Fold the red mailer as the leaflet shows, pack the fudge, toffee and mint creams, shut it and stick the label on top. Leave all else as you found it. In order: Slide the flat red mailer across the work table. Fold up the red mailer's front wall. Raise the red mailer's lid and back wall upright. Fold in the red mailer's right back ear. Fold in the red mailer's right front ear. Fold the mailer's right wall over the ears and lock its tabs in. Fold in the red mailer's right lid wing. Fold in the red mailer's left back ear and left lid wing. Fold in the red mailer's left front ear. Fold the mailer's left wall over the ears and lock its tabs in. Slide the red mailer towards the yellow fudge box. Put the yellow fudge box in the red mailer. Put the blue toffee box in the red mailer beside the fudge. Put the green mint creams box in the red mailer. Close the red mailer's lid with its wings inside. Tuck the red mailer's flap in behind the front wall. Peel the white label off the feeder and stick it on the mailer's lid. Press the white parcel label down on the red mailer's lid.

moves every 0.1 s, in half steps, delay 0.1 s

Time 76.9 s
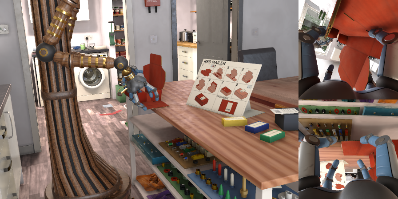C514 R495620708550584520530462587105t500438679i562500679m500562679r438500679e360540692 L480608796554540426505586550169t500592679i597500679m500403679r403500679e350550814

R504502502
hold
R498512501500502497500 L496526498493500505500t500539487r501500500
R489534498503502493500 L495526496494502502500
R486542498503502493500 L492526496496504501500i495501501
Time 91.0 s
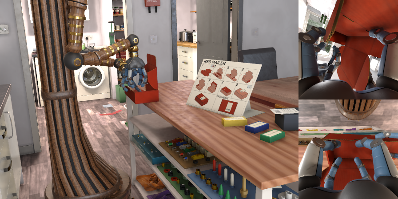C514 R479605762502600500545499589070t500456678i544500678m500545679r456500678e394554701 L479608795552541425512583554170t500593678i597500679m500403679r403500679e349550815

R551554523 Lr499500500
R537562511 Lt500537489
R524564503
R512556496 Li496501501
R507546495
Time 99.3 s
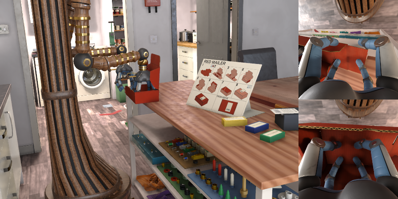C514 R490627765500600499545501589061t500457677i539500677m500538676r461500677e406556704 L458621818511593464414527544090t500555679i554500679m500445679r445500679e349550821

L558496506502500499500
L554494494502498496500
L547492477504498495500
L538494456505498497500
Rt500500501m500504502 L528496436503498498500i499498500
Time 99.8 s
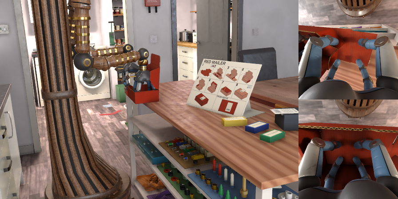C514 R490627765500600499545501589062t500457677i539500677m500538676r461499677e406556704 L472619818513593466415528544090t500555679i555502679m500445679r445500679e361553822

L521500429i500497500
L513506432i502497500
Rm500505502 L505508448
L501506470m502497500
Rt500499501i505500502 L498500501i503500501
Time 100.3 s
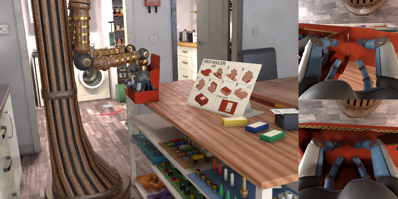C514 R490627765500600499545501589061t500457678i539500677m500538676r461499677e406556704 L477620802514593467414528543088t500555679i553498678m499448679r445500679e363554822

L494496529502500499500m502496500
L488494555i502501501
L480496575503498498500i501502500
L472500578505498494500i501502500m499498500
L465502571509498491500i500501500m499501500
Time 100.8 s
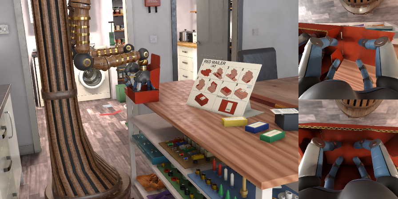C514 R490627765500600499545501589061t500457677i539500677m500538676r461500677e406556704 L474619812516594468414529543091t500555679i556499679m501444679r445500679e360553822

Rm500506502 L460502555514494488500i499500500
L460502538520492483500
L461500520527492479500t500506500i505500500m500495500r494500500
L463500509530492476500t500508500i507500500m500493500r492500500
L463502504530494476500t500506500
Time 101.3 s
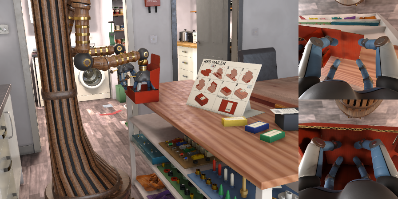C514 R490627765500600499545501589062t500457677i539500677m500538676r461500677e406556704 L466619826528594481416534543091t500555679i555500679m500445679r445500679e341547821

L462504498531494478500
L459506494531496478500
L459508490528498478500
L469508487522498482500
L487504492
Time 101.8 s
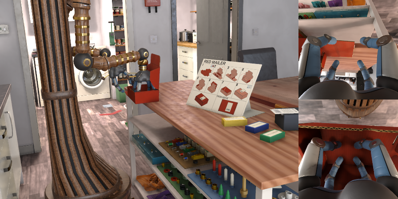C514 R490627765500600499545501589062t500457677i539500677m500539676r461500677e406556704 L454620828549587510422538550104t500562679i562500679m500438679r438500679e320533814

L500500497503500498500
L502500499
L502502499
L502514499500500497500
L502536499501502494500
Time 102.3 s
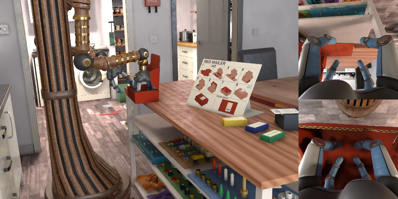C514 R490627765500600499545501589062t500457677i539500677m500539676r461500677e406556704 L452621827552584515424539552104t500562679i562500679m500438679r438500679e317531811

L503542500503502493500
L506530501501500494500
L517516503500500497500
L533506509
L542500512
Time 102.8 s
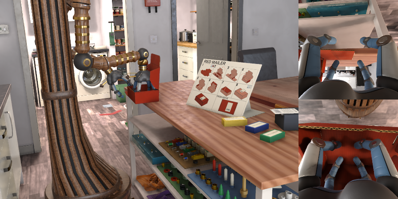C514 R490627765500600499545501589062t500457677i539500677m500539676r461500677e406556704 L454628827557581515426542553104t500562679i562500679m500438679r438500679e319532811

L544500511
L533496509500500500500
L515490507
L502474510500500497500
L495456518501500494500
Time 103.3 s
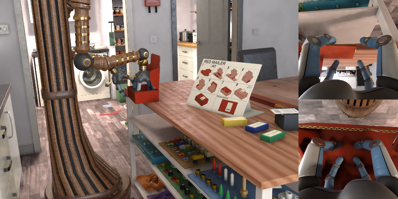C514 R490627765500600499545501589062t500457677i539500677m500539676r461500677e406556704 L463628830557581515426542553104t500562679i563500679m500438679r438500679e325537813

L495438521501500494500i498499499
L495426521
L497422520i497499499
L498426511
L503436500i497498500
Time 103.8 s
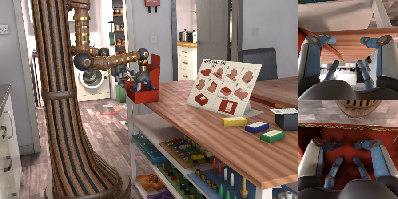C514 R490627765500600499545501589062t500457677i539500677m500539676r461500677e406556704 L461611835559579516428544554104t500562679i563501679m500438679r438500679e319533816

L508448484500498503500
L516456464499498508500
L525458441496500512500i498498500
L529462426496500512500t500495500i495499500m500505500r505500500
L525472421496500512500
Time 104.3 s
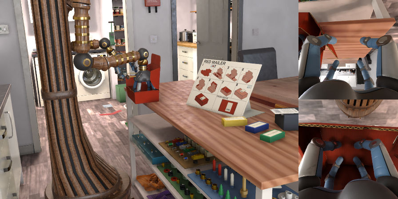C514 R490627765500600499545501589062t500457677i539500677m500539676r461500677e406556704 L463596828555582515426540553104t500562679i562501679m500438679r438500679e321534814

L520484427496500508500t500495500i495499500m500505500r505500500
L516492440495500503500t500499500i499499500m500501500r502500500
L515502455488500501500t500491498i488499497m500512497r513500497
L514510468474500498500t500482495i476499493m500525493r525500493
L514514478467500494500t500478493i470498490m500530490r530500490
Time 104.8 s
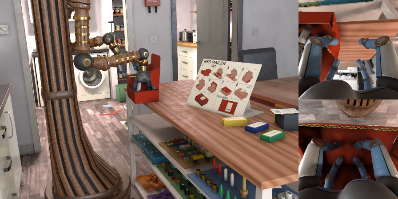C514 R490627765500600499545501589062t500457677i539500677m500539676r461500677e406556704 L468592811550586511423538551090t500555679i554502678m500445678r446500678e329540812

L513516484464500491500t500507502i510497504m500491503r490500503
L515520482463500489500i524495507r480500506
L518524477463500489500i531495508
L522530472470500492500i524495504
L531534471479500498500i518496502
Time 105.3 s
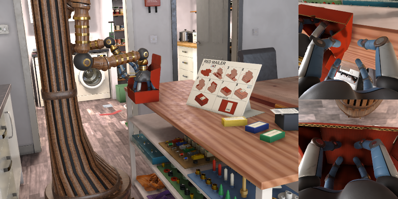C514 R490627765500600499545501589062t500457677i539500677m499539676r461500677e406556704 L471597805556581483427558536086t500553679i550501679m500448678r448500678e328539814

L538542471487502502500i515496501
L544548476493502505500i511497501
L537554484500502507500i505499500
L524556493505502507500i500501500
L513552498511502509500i496502500
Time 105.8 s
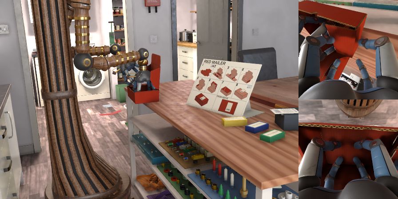C514 R490627765500600499545501589062t500457677i539500677m499539676r461500677e406556704 L480607799555579473427561530089t500554679i567497680m500446679r446500679e339545816

L509542499518502512500i493503500
L508530501525502514500i492503500
L505520504530502515500i491503499m499499500
L504512509535502515500i491503499
L501510512536500516500i491503499
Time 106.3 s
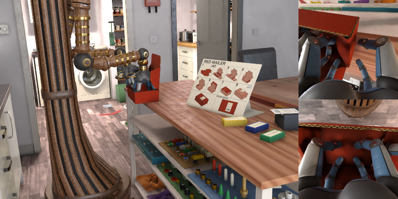C514 R490627765500600499545501589062t500457677i539500677m499539676r461500677e406556704 L483619799545588486422547541089t500554679i561498680m501446679r446500679e348549816

L501506512529500514500t500494500i493502499m500505500r505500500
L502504503519500506500t500489500i499501499m500511500r511500500
L502504496510498503500t500488500m500512500r512500500
L500504497507498503500t500488500m500512500r512500500
L502506499507500503500t500488500i501501500m500512500r512500500
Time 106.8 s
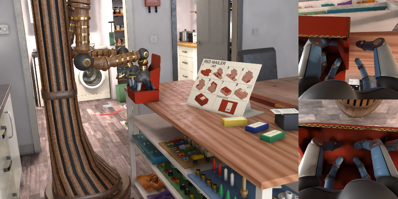C514 R490627765500600499545501589062t500458677i539500677m499539676r461500677e406556704 L482621801538593505419530550070t500544679i557499679m500455679r455500679e354551816

L502510499t500488500m500508500r512500500
L500512500504500502500t500488500m499498499r512500500
L498516501t500488500m499497499r512500500
L498514501500500500500t500488500r513500500
L500510503494500499500t500494500r512500500
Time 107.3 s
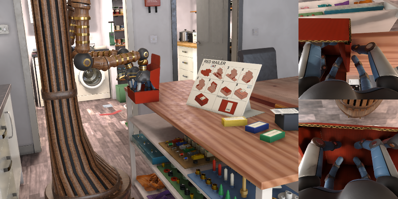C514 R490627765500600499545501589062t500458677i539500677m499539676r461500677e406556704 L483623801537593509418527551047t500527679i557500678m501460679r470500679e356552816

L501508504492500499500t500499499r507500499
L502506503490498497500t500494497i494502500m500509497r508500495
L502504503489498495500t500482489i474501493m499527488r523500484
L501502502489500495500t500472482i459500484m499541478r536500473
L499500498490500497500t500473481i463500483m498542475r534499473
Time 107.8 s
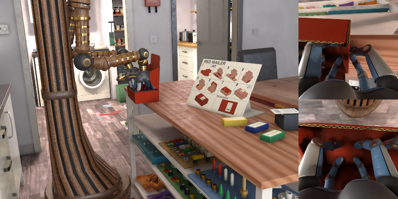C514 R490627765500600499545501589062t500457677i539500677m499539676r461500677e406556704 L482624801538592501419533548033t500515677i547500676m502463677r487501676e353551816

L499500498490500497500i474505488m494538477r531497475
Rm501504502 L499498496488500496500t500475482i488507495m491529482r532499473
Rt500500501i504500502r497501501 L498496494488500496500t500476483i489503495m491523486r534500473
Rm501503502 L498496494488502496500i488502494
L500496493487502495500t500476483i487502493m490523486
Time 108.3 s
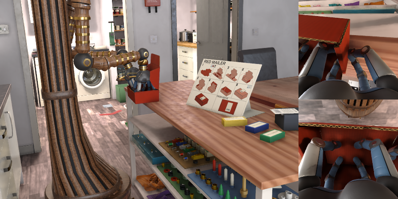C514 R490627765500600499545501589063t500457678i539500677m500539676r461499677e406556704 L482624802540591494419538545011t500509674i523498668m505479671r491500673e351550816

L500496493489502495500m489524485
Rt500499501m501504502 L500496493493502497500i487503492
Rr496501502 Lt500476482m488524484
Ri505500502 Li486503491m488524485
hold
L500498490500500500500m487523485
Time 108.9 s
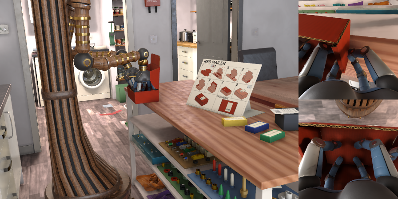C514 R490627765500600499545501589063t500457678i539500677m500539677r461499677e406556704 L482624802542590488420543543011t500509675i523497669m506478673r491500674e350550816

L502502489510500503500
L502508489516502506500m487523486
L501512487519502506500i486503490m486522486
L502516489516502506500m486522487
L502518489511502505500i490504495m496526482
